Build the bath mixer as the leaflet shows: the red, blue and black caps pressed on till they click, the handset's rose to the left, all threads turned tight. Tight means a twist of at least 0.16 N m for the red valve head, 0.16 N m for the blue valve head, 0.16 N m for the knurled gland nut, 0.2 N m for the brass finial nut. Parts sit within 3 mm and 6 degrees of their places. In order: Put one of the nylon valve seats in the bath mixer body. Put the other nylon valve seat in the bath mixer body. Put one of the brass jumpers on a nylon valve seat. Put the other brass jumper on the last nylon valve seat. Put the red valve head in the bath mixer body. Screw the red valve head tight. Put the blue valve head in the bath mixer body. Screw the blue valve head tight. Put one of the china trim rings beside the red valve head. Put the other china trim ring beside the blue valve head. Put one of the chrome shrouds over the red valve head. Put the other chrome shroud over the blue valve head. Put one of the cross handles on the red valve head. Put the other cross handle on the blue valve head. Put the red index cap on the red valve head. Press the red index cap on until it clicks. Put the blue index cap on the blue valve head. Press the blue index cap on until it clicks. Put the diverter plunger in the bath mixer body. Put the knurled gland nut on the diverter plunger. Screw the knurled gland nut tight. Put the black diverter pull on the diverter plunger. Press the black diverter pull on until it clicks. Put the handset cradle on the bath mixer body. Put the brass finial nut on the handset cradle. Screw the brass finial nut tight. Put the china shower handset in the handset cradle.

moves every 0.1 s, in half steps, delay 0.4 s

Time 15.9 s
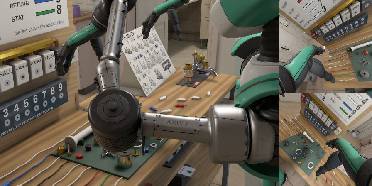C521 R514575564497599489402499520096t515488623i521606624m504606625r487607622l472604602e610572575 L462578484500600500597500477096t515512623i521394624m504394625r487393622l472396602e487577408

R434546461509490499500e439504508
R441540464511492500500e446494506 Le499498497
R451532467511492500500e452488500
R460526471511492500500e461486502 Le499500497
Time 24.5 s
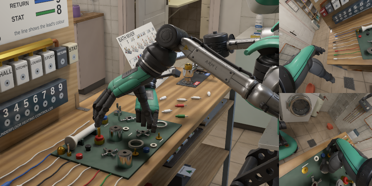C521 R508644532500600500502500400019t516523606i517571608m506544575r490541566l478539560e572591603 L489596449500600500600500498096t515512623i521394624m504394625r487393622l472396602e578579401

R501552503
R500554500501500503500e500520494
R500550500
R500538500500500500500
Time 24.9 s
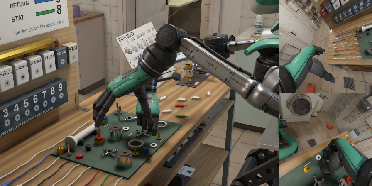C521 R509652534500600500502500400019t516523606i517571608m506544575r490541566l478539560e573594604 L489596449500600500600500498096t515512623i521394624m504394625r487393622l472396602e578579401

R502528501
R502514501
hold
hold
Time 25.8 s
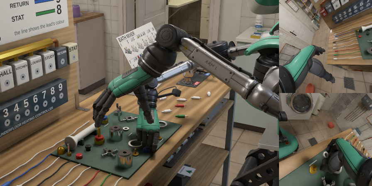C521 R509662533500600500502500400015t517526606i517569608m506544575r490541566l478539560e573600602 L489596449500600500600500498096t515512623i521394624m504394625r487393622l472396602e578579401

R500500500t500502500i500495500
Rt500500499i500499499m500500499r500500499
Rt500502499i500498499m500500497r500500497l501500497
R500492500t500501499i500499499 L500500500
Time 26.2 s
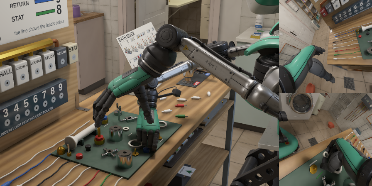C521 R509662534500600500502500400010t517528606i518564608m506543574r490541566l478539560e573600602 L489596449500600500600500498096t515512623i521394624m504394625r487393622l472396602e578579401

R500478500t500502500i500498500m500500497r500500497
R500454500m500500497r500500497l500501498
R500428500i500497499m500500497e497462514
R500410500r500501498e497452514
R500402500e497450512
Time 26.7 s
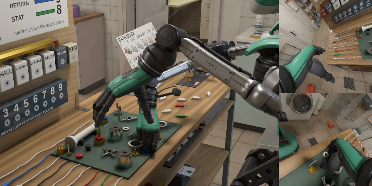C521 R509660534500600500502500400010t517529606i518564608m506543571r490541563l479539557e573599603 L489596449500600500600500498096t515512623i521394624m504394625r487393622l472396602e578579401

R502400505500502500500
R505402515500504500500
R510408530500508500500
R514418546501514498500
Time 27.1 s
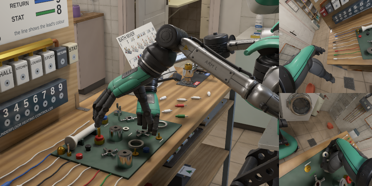C521 R509642534499600500502500400009t517529607i518563608m506543568r490541561l479540555e572590605 L489596449500600500600500498096t515512623i521394624m504394625r487393622l472396602e578579401

R515432549501514498500t500502499i501496499l500500499e527464541
R512450539498510499500t500503498i501495498m500501499r500500499e520472530
R507470525498506499500m500501498r500500498l500501498
Rt500504499i501495498m500501498r499501498
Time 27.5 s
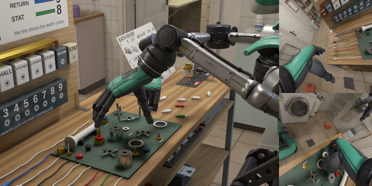C521 R511623540499600501496501400009t517529607i518563608m506543568r490541561l479540555e576581612 L489596449500600500600500498096t515512623i521394624m504394625r487393622l472396602e578579401

R499498502t500503499m500500498l500501498
Rr500501499
Rm500500499
hold
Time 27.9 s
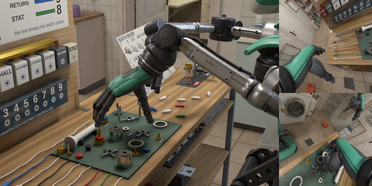C521 R513615545499600500490500400009t518530606i518563608m506544566r490542559l478541553e579578617 L489596449500600500600500498096t515512623i521394624m504394625r487393622l472396602e578579401

hold
R506500517500506500500
R512500541500512500500
R520500568500520500500
R526500586500524500500e561496559
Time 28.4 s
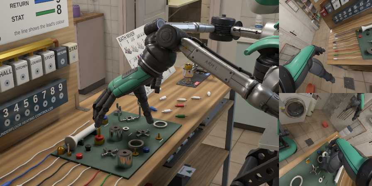C521 R512615545499600500490500400009t518530607i518563608m506545565r490543558l478541552e579578617 L489596449500600500600500498096t515512623i521394624m504394625r487393622l472396602e578579401

R530498598500526500500e572494561
R531498601501528498500e574498553
R529498600501530498500e580500549
R529500600500530500500e578500542
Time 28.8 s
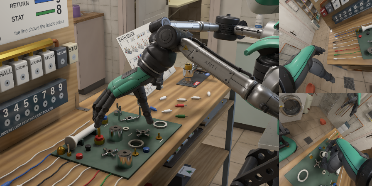C521 R516616559499600500477500403009t518530607i518563608m506545565r490543558l478541552e589578627 L489596449500600500600500498096t515512623i521394624m504394625r487393622l472396602e578579401

R530502602501528498500e578502536
R529498604501528498500e577500529
R530498602500528500500e575500523
R531500601500528500500e571500517
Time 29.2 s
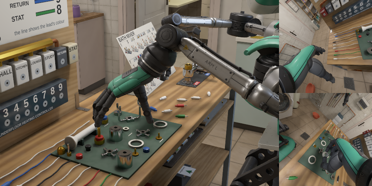C521 R523616580499600500456500410009t518530607i518563608m506545565r490543558l478541552e606578638 L489596449500600500600500498096t515512623i521394624m504394625r487393622l472396602e578580401

R530498602501530498500
R530498602501530498500
R530502602500528500500
R530500602500528500500
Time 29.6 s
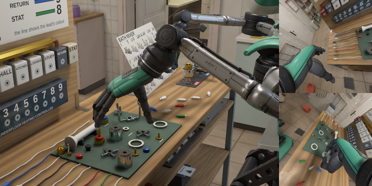C521 R530615605499600500436499423009t518530607i518563608m506545565r490543558l478541552e622578643 L489596449500600500600500498096t515512623i521394624m504394625r487393622l472396602e578580401

R530500602501530498500
R528500602503530499500e541494499
R529500600502528501500e538494498
R531498601500528500500e531500497
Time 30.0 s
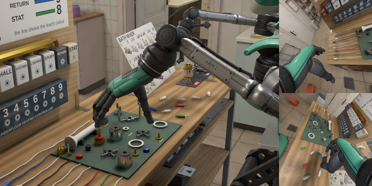C521 R537615628499600500421499439009t518530607i518563608m506545565r490543558l478541552e635579644 L489596449500600500600500498096t515512623i521394624m504394625r487393622l472396602e578579401

R531498601500530500500e527496498
R530500602501530498500
R530498602502528501500
R529500600502528501500
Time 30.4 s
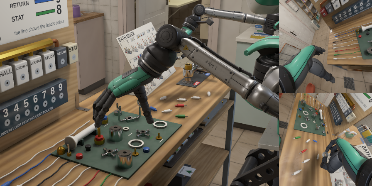C521 R543615650500600500409499458009t518530607i518563608m506545565r490543558l478541552e643578644 L489596449500600500600500498096t515512623i521394624m504394625r487393622l472396602e578579401

R531500601500530500500
R530500602501530498500
R530500602503530499500
R528504597502528501500
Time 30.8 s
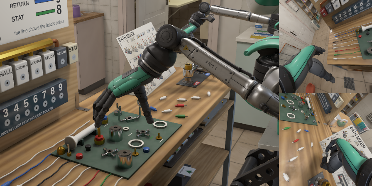C521 R550615672499600500402499479009t518530607i518563608m506545565r490543558l478541552e647578643 L489596449500600500600500498096t515512623i521394624m504394625r487393622l472396602e578579401

R525522583502524501500
R519544566503518499500
R509562536503510499500
R502570512e500512500
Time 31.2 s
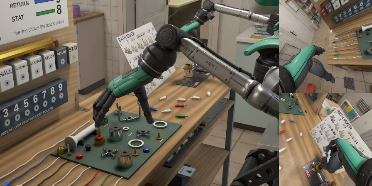C521 R556616693499600499400499500009t518530607i518563608m506545565r490543558l478541552e644578644 L489596449500600500600500498096t515512623i521394624m504394625r487393622l472396602e578579401

R499562502e503508499
R500546500
R501526498500500500500
hold
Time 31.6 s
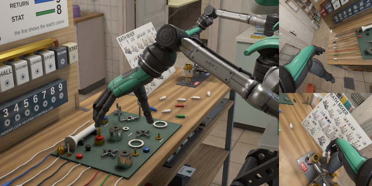C521 R558628700500600500400500507009t518530607i518563608m506545565r490543558l478541552e642581644 L489596449500600500600500498096t515512623i521394624m504394625r487393622l472396602e578579401

hold
hold
hold
hold
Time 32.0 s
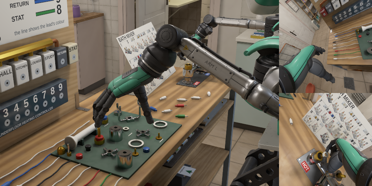C521 R558634700500600500400500507009t518530607i518563608m506545565r490543558l478541552e642582644 L489596449500600500600500498096t515512623i521394624m504394625r487393622l472396602e578579401

R501508496
R502516490500502500500
R502518490
R500516494
R500514496
R500512500
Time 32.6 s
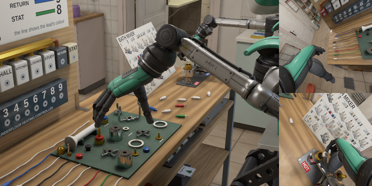C521 R558636699500600500400500508009t518530607i518563608m506545565r490543558l478541552e643583644 L489596449500600500600500498096t515512623i521394624m504394625r487393622l472396602e578579401

R500508500
R500502500
hold
hold
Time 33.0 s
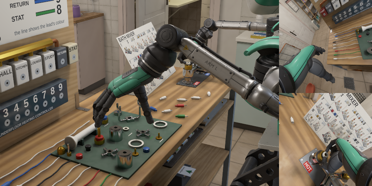C521 R559639699500600500400500508009t518530607i518563608m506545565r490543558l478541552e644583644 L489596449500600500600500498096t515512623i521394624m504394625r487393622l472396602e578579401

Rt500502499i500496498
Rt500501500i500498500
Rt500499500i500501500
R500500500i500502500
Rt500498500i500502500
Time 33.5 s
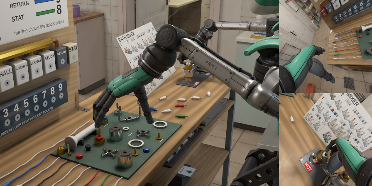C521 R559639699500600500400500508009t518530607i518563608m506545565r490543558l478541552e644583644 L489596449500600500600500498096t515512623i521394624m504394625r487393622l472396602e578579401

Rt500497500i500503500
Rt499494500i499507500m500500501r500499501l500500501
Rt499496500i499507500m500499505r500500502l500500503
Ri499505500m500499507r500500502l500500503
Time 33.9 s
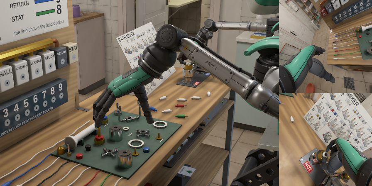C521 R559639698500600500400500508011t518528607i518565608m506545565r490543558l478541552e644583644 L489596449500600500600500498096t515512623i521394624m504394625r487393622l472396602e578579401

Ri500501500r500497504l501498504
R500498500i500499500m500500504r500497504
R500488500l500500502
R500474500i500499500r500500502l500500502
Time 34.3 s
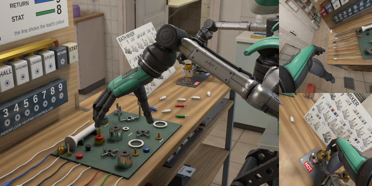C521 R559639698500600500400500508019t517523607i517571608m506544568r490542559l478541554e644583644 L489596449500600500600500498096t515512623i521394624m504394625r487393622l472396602e578579401

R500454500m500500501r500500502
R500436500
R502422501r500501501
R502418501r500501501
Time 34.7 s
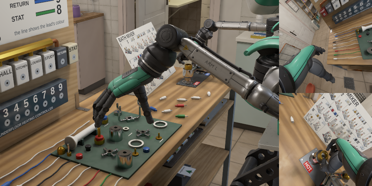C521 R559638698500600500400500508019t517523607i517571608m506543573r490539564l478540558e644583644 L489596449500600500600500498096t515512623i521394624m504394625r487393622l472396602e578579401

R500432500
R498454499
R500478500498500499500
R499492502
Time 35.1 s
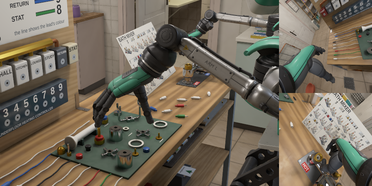C521 R559623699500600501400500508019t517523607i517571608m506543574r490540565l478539559e644580644 L489596449500600500600500498096t515512623i521394624m504394625r487393622l472396602e578579401

hold
hold
hold
B503500500
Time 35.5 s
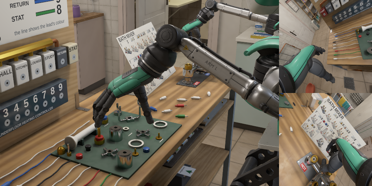C521 R559615699500600500400500508019t517523607i517571608m506543574r490540566l478539559e643578644 L489596449500600500600500498096t515512623i521394624m504394625r487393622l472396602e578579401

B511500500
B520500500
B525501500
B523501500
R498500499 B515500500
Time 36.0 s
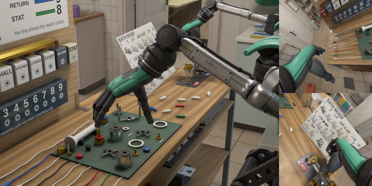C521 R558614699499600500400499508019t517523607i517571608m506543574r490540566l478539559e641578645 L488595449499600500600501498096t515512623i521394624m504394625r487393622l472396602e576579402

hold
hold
hold
hold
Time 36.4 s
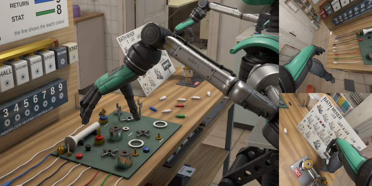C521 R548616704500600499400501508019t517523607i517571608m506543574r490540566l478539559e633578649 L478596454500600500600500498096t515512623i521394624m504394625r487393622l472396602e568580406

hold
hold
hold
hold
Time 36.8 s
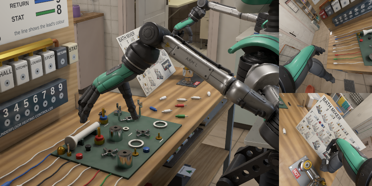C521 R550615703499600500400500508019t517523607i517571608m506543574r490540566l478539559e634578649 L480595453499600500600501498096t515512623i521394624m504394625r487393622l472396602e568579406

hold
hold
R490500481500504500500
R480500458500506500500
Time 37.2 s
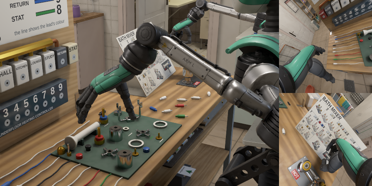C521 R549615704500600500400500508019t517523607i517571608m506543574r490540566l478539559e633578649 L479596454500600500600500498096t515512623i521394624m504394625r487393622l472396602e568579407

R469500432500510500500
R461498413500514500500
R455498402500516500500
R453500397500516500500
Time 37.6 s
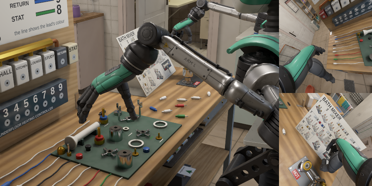C521 R547615701500600500400500509019t517523607i517571608m506543574r490540566l478539559e636578649 L479596454500600500600500498096t515512623i521394624m504394625r487393622l472396602e568579407

R453500397500516500500
R453500397499516502500
R453498397499518502500e477492504
R453498397500518500500e464490505
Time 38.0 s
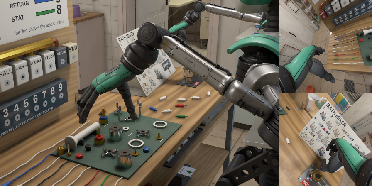C521 R539615682500600500402500520019t517523607i517571608m506543574r490540566l478539559e639579648 L479596454500600500600500498096t515512623i521394624m504394625r487393622l472396602e568579407

R453498397500516500500e451490504
R453502397498516499500
R453500397498516499500
R453500397500516500500
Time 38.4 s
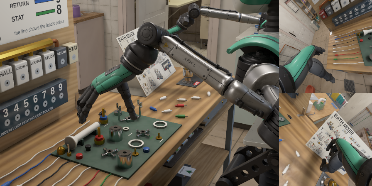C521 R527615657500600501406500533019t517523607i517571608m506543574r490540566l478539559e634577649 L479596454500600500600500498096t515512623i521394624m504394625r487393622l472396602e568580407

R453498397500518500500
R453500397500518500500e411492486
R453500397500516500500e409488479
R453500397500516500500e401486467
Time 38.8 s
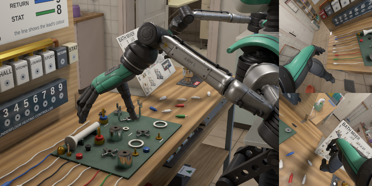C521 R517615635500600500410500544019t517523607i517571608m506543574r490540566l478539559e620576649 L479596454500600500600500498096t515512623i521394624m504394625r487393622l472396602e568579406

R453498397499516502500e402488459
R455500398500516500500e402492450
R455500398500516500500e403492440
R453500397500516500500e407492431
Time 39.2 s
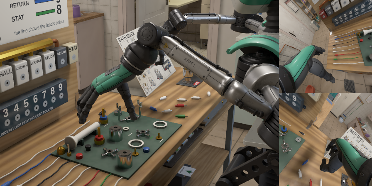C521 R507615613500600500417500556019t517523607i517571608m506543574r490540566l478539559e600574644 L479596454500600500600500498096t515512623i521394624m504394625r487393622l472396602e568579407

R453502397502516501500e413494422
R456512400502516501500e419502416
R461526409499514502500e433508419
R467544422499512502500
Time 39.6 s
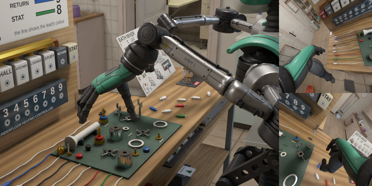C521 R498615593500600500423501564019t517523607i517571608m506543574r490540566l478539559e579572631 L479596454500600500600500498096t515512623i521394624m504394625r487393622l472396602e568579406

R475562443499510502500
R483572463
R492566482500502500500
R499550493
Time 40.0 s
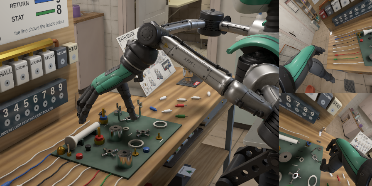C521 R488621571500600500432500573019t517523607i517571608m506543574r490540566l478539559e564574614 L479596454500600500600500498096t515512623i521394624m504394625r487393622l472396602e568580407

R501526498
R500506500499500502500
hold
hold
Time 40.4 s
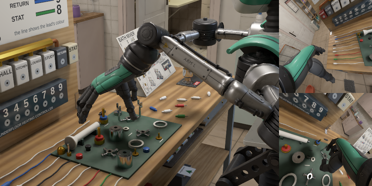C521 R485634566501600500434500575019t517523607i517571608m506543574r490540566l478539559e560581608 L479596454500600500600500498096t515512623i521394624m504394625r487393622l472396602e568580407

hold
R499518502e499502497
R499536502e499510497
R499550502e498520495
